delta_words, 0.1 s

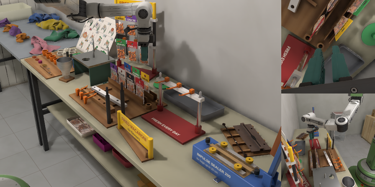R 7 638 1627, 0 100 0, 14 0 99, 18. Base. Camera 882, -1 46 89, 100 2 0

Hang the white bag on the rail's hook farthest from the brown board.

R left 20 away 34 cw 9 B500500500
